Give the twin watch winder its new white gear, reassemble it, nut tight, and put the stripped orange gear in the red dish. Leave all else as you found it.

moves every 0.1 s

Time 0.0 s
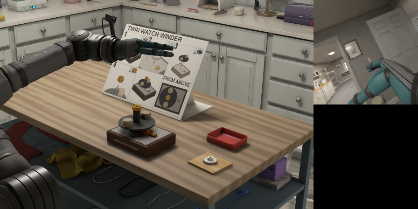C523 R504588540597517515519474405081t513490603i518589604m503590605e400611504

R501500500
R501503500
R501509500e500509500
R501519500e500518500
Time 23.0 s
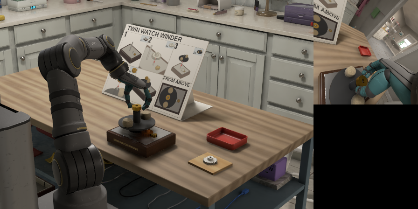C523 R484658629500600501597500476033t512517605i520562605m505562605e440600554

hold
R500500499499509500500
hold
hold
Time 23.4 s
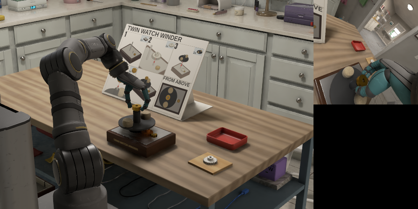C523 R484658629500600500593500462033t512517605i520562605m505562605e440605560

hold
R501499499500499500500t500506500i500495500m500495500
R502499499500498500500
R502499499500497500500i500495500m500495500
R501500499500493500500t501512497i499494498m500495498
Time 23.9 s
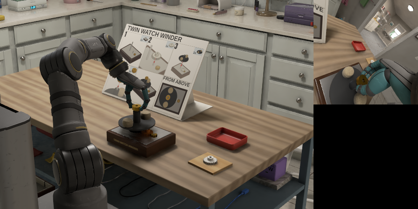C523 R484658629500600500593500464026t512520605i520558606m505558606e440605560

R501499500500474500500t503529489i498487496m500488495
R501499500500453500500t505538482i498482494m499483492
R502499499500437500500t504534484i498484494m499485493
R502499499500431500500t504533486i498484495m500485494
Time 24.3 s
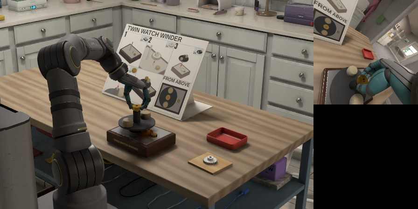C523 R484658629500600500600500497021t513522604i520556605m504556605e441597549

R502499499500430500500t502528489i498487496m501488495
R501500499500431501500t501523492i499489497m501490497
R501500500501436501500t500518494i499492498m500493498
R501499500501443500500t499513496i499494498m500495498
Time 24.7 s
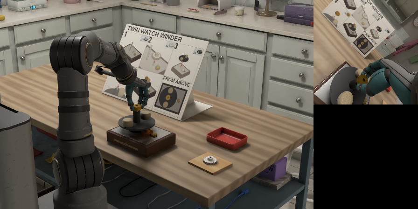C523 R484658629499600499564502577022t513522604i520556605m505557605e452590534

R502499500501449500500t499509498i499496499m500496499
R502500500501451500500t499507498i499496499m500497499
R502500500501450500500t500510497i499495499m500495498
R502499500501447501500t500516495i499492498m500492497
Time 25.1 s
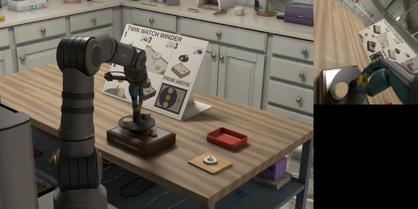C523 R484658629501600499509501600023t513522604i520557605m505558605e456589533

R502499501501440501500t501521493i499489497m500489496
R501499501501434501500t502527490i498485496m500486495
R501499501501430502500t502528489
R501499501501429502500t502527490
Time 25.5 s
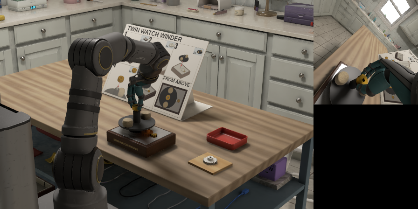C523 R484658629502600499440502580022t513522604i520556605m505556605e462594545

R501499500500429502500t501525491i498489496m499489496
R501500500500438501500t500520493i498491497m499492497
R501500499500459501500t499515496i499494498m500495498
Rt499512497i499495499m500496499
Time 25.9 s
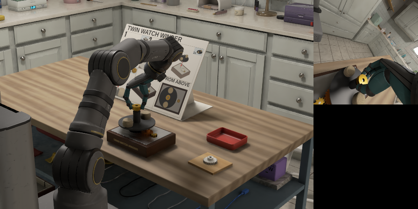C523 R484658629501600501402501520022t513522604i520557605m505556605e471605559

hold
hold
Rt499512497
Rt499514497i499493499m500494498
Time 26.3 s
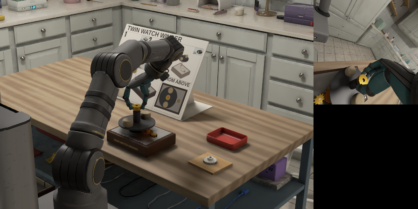C523 R484658629500600500401500515023t513522604i520557605m505557605e471607560

Rt499515496i499492498m500493498
hold
R500500500t499513496i499493498m501494498
Rt499512497i499494499
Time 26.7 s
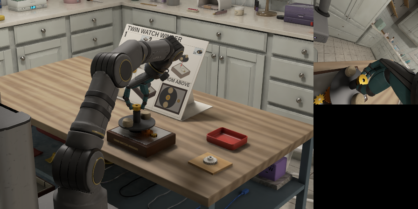C523 R484658629500600500401500515023t512522605i520556605m505557605e471607560

Rt499511497i499495499m500495498
hold
hold
R500500500500502500500t500507498i499497499m500497499
R500500500500508500500t500501500i500499500m501500500
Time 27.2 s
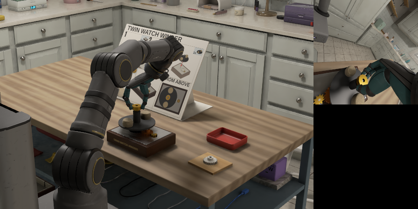C523 R484658629500600500401500516024t512521604i520557605m505557605e471606560

R500500500500527500500t500499500i500501500m500501500
R500500500500547500500t500499500i500502500m500502500e479470469
R501499500500562500500t500499500i500502500m500502500
R501499499500569500500t501498500i500503500m500503500
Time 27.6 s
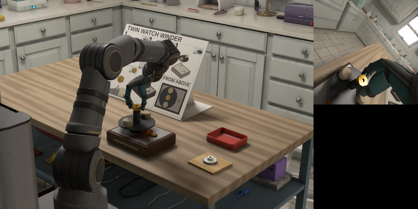C523 R484658629501600499424501565029t511518605i521559606m505559605e466598552

R501499498500571500500t501498500i500503500m500503500
R501499498501570500500t501498500
R501499499501563500500i500502500
R500498500501556500500t501500500
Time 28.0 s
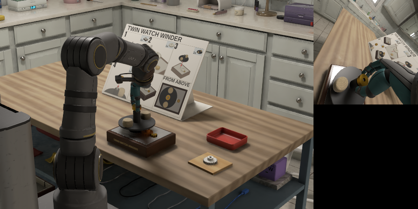C523 R484659628500600498493502600033t512516605i521562606m505562605e458590536

R500498501501551499500
R500499501501549499500t500501500
R500499501501548499500i499499500
R501498502501551499500
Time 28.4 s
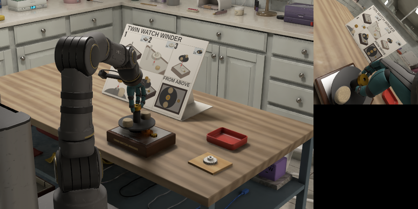C523 R484659628498600499549502587032t513517605i520562606m505562605e455589532

R501498502501558498500
R502498501500565498500e473512533
R503498501500569497500
R502497501500571497500
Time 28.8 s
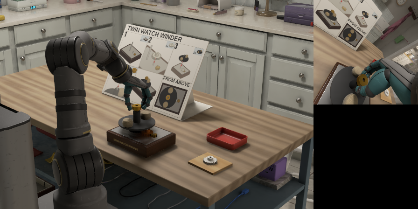C523 R484659629498600499591502540032t513517605i520561606m505562605e447592541

R501498500500571498500
R500499500500564499500
R499501499499543499500
hold
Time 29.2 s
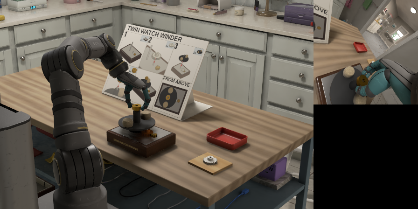C523 R484658629500600500594500465032t513517605i520561606m505562605e441603558

R500500499499507500500
hold
hold
R501500500500499500500t500502500i500498500m500499500
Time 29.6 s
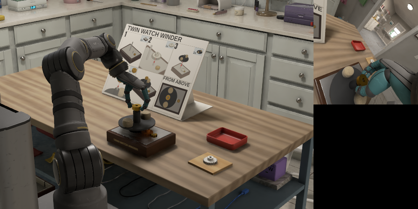C523 R484658629500600500593500462032t513517605i520561606m505562605e441605560

R501500500500498500500t500505500i500495500m500495500
R501499499500496500500t500505500
R501499499500492500500t500504500m500495500
R501499499500474500500t501517495i499491497m500493497
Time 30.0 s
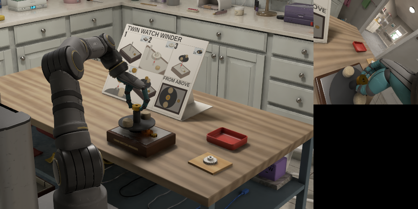C523 R484658629500600500594500466026t513520605i520558606m505558606e441604559

R501499500500454500500t503532487i498483494m499487494
R501499500500438500500t504535484i498482493m499486493
R501499499500431500500t503531487i498484495m500488495
R501499499500429500500t503530488i498484495m500487495
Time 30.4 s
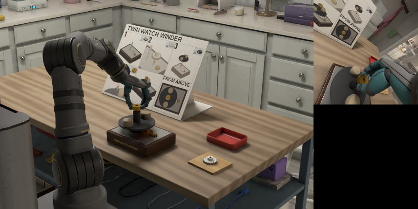C523 R484658629500600499593501537022t513523604i520557605m504556604e445594544

R501499499501430501500t502527490i498486496m501489496
R501499500501437501500t501522492i499488497m500491497
R501499500501444500500t500517495i499490498m501493498
R501499500501449500500t500513496i499492498m500495498
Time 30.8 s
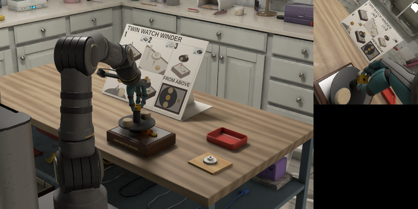C523 R484658629500600499544501590022t513523604i520557606m505557605e454589532

R501499500501451500500t500510498i499493499m501496499
R502499500501450500500t500507498i499494499m500497499
R501499500501447500500t500508498i499493498m500496499
R501499501501440500500t500510498
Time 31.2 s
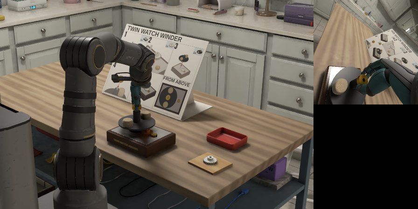C523 R484658628501600499486501599024t513522604i520557606m505558605e457590535

R501499501501434501500t500511497m500495499
R501499501501430501500t501516496i499491498m500493498e523524549
R501499500501429501500t501518495i498491498
R500499500500429501500
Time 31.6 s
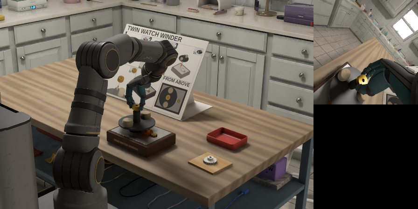C523 R484658629501600500419501558023t514521605i520557606m505556605e464597549

R500500500500437501500t499516495m501496498
R501500499499459501500t499514496i499493498m501497499
R501500499499480501500t498513496m501498499
Rt498512497i499493498
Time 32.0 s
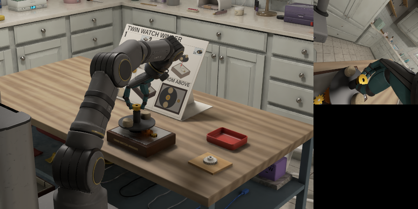C523 R484658629500600500401500516023t514521604i520557606m506557605e471606560

Rt498513497m500496499
Rt499516495i499491497m500495498
Rt499515496i499492498
R500499500500502500500t500506498i500497499m500498499
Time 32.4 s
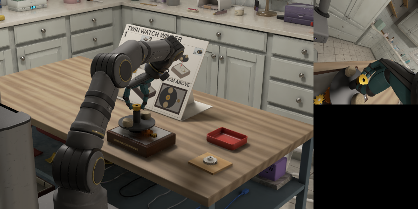C523 R484658629500600500401500515023t513522604i520557605m506557605e471607561

R500499500500505500500t500499500i500501500m500501500
R500499500500522499500t500499500i500501500
R500499500500543499500t500498500i499502500m500502500
R500499499500560500500t500498500i499503500m500503500
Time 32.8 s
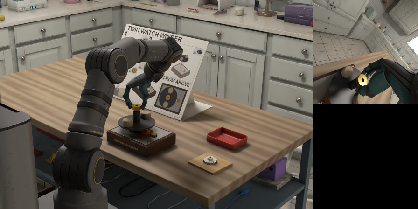C523 R484658629501600500411501545028t513518605i520559605m506559605e469602557

R500499498500568500500t501498500m500503500
R501499498501571500500
R501500498501571500500i500501500
R501500498501565500500i500501500
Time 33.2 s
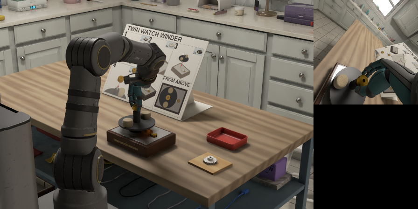C523 R484658629500600499472501596032t514517605i520561605m506561605e460592540

R501499499501558500500t499500500
R501498500501552499500
R500498501501549499500
R500499501501549499500
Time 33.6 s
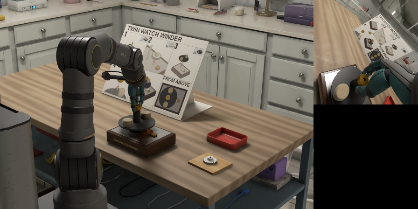C523 R484658628499600499533502594033t513517605i520562605m506561605e456589532

R501499502501550499500
R502499501501556499500e480505519
R503498501500563498500
R502497501500569498500
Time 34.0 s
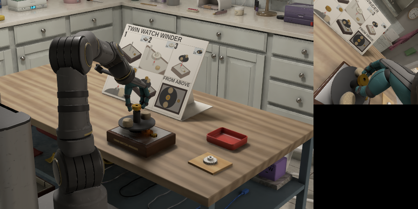C523 R484658629498600499584502554033t513517605i520562605m506561605e450590536

R502497501500571497500
R502498500500572498500
R501499500499567498500
R500501499499548499500
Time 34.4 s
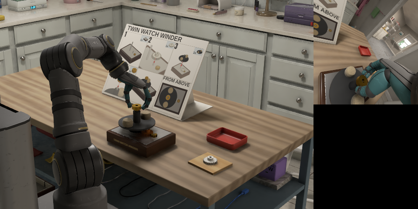C523 R484658629500600501597501476033t513517605i520562605m506561605e441600554

R499501499
hold
hold
hold
hold
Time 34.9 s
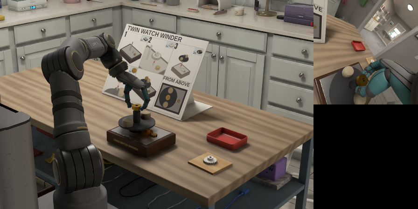C523 R484658629500600500593500463033t513517605i520562605m506561605e441605560

hold
hold
R503499500
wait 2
R501500499
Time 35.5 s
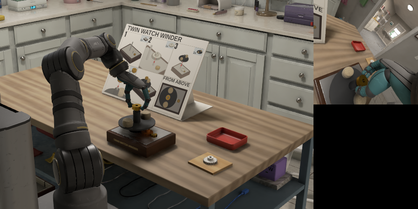C523 R484658629500600500593500463033t513517605i520562605m506561605e441605560

hold
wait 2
Rt500506500i500495500m500495500
R501499499500499500500
R501499499500497500500i500495500
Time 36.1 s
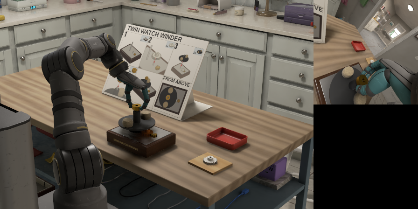C523 R484658629500600500593500464026t513520605i520558606m506558605e441604560

R501499499500492500500t501509498i500497499m500497499
R502499500500474500500t502526490i499489496m499490495
R502499500500454500500t504538481i498482493m499483492
R502499499500438500500t503535483i498484494m499485493
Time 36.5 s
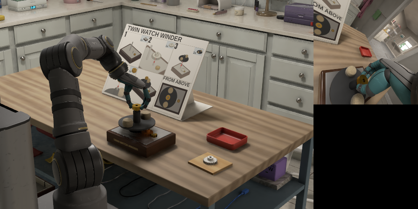C523 R484658629500600500599500488022t513522604i520556605m505557604e441600554

R502499499500431500500i498483494m499484493
R502499499500429500500t503533485i498485495m499485494
R501499499500430501500t502529488i498486496m500487495
R501499499501436501500t501525491i498489497m501489497
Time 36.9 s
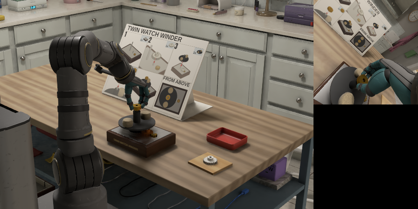C523 R484658629499600498570502571022t514522604i520557605m505557604e450590536

R502499499501443500500t500521493i499490497m501491497
R502499499501449500500t499517495i499492498m500492498
R502499499501451500500t499514496i499493499m500494498
R502499500501450500500t499512497i499494499
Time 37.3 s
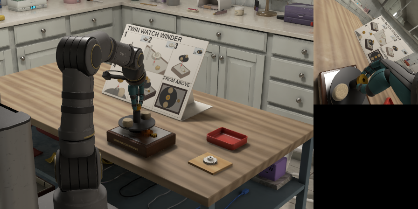C523 R484658628500600498517502599023t514522604i520558605m506558605e456589532

R502499500501447501500t499514496i499492498m500493497
R502499500501440501500t499515496m499492497
R502499501501434501500t499518494i499490497m499490496
R501499501501430502500t500522492i498488496m499488496e523524549
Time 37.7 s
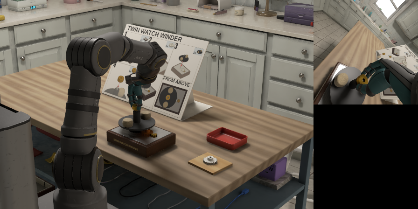C523 R484658629502600499449502586023t513522604i520557605m505557605e460592541

R501499501501429502500t500524492
R501499500501429502500t501525491
R502499500501437502500
R502500500500459501500t500523492i499490497m500490496
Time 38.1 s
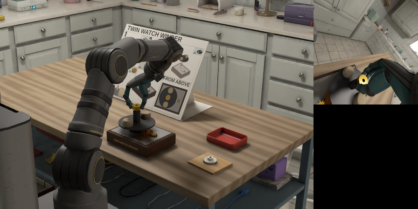C523 R484658629501600500405501532023t514522604i519556605m505557605e469603557

R501500500500480501500t499521493i499490498m500491497
Ri499490498
Rt499519494
Rt499518495i499492498m500492497
Rt499514496i499493498m500493498
R501499500500502500500t499506498i500497499m500497499
